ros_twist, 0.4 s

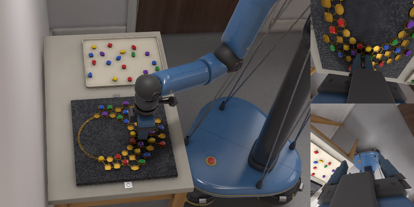R 532 11 142, 0 0 -100, 0 -100 0, 94. L 268 564 46, 0 0 -100, 56 -83 0, 14. Base. Camera -69 1438 1387, 21 -58 -79, -90 -44 9

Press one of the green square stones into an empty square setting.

right_twist: {linear: {x: 0.000, y: 0.000, z: 0.000}, angular: {x: 0.00, y: 0.00, z: 0.00}}
right_gripper: {position: 0.094}
left_twist: {linear: {x: -0.001, y: -0.001, z: -0.037}, angular: {x: 0.00, y: 0.00, z: 0.00}}
left_gripper: {position: 0.000}
cmd_vel: {linear: {x: 0.000, y: 0.000}, angular: {z: 0.000}}
